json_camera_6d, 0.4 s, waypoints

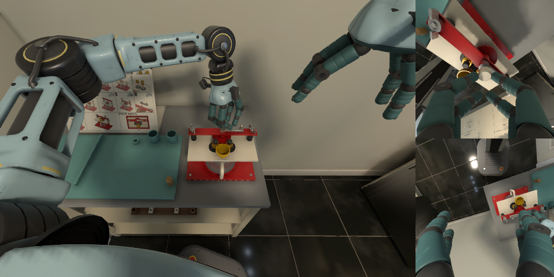R 219 -69 267, 0 63 78, -95 -23 19, 112, tips 19 -66 131, 19 66 131, -19 66 131, -19 -66 131. L 62 -49 509, 19 75 64, 71 -55 43, 19, tips 19 18 131, 19 -17 131, -19 -11 129, -19 10 128. Base. Camera 585, 0 -63 -78
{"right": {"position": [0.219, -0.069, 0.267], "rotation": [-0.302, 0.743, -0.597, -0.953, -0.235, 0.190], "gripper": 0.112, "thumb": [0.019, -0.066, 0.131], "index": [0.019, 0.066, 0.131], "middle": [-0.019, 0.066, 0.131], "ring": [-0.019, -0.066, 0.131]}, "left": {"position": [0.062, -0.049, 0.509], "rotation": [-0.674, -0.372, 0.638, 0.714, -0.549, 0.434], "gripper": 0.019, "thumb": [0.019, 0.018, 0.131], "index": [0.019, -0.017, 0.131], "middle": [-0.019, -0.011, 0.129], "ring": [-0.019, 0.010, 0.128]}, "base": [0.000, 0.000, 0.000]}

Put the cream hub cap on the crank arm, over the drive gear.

{"right": {"position": [0.219, -0.070, 0.267], "rotation": [-0.302, 0.744, -0.597, -0.953, -0.235, 0.190], "gripper": 0.112, "thumb": [0.019, -0.066, 0.131], "index": [0.019, 0.066, 0.131], "middle": [-0.019, 0.066, 0.131], "ring": [-0.019, -0.066, 0.131]}, "left": {"position": [0.060, -0.049, 0.509], "rotation": [-0.674, -0.372, 0.638, 0.714, -0.549, 0.434], "gripper": 0.004, "thumb": [0.019, 0.014, 0.129], "index": [0.019, -0.010, 0.128], "middle": [-0.019, -0.011, 0.129], "ring": [-0.019, 0.010, 0.128]}, "base": [0.000, 0.000, 0.000]}
